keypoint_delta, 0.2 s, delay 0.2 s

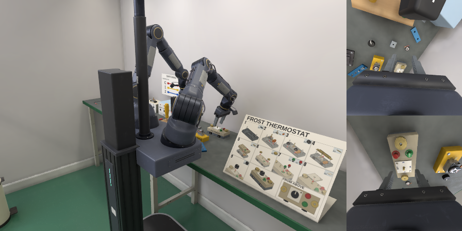R 299 533 1442, -22 94 26, -76 0 -65, 58. L 101 420 1515, 21 96 20, 45 -28 85, 42. Base. Camera 612, 0 31 95, 100 0 0

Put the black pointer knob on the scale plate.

R536467446531499495530513497 L493556444478517480469500465 B500500500
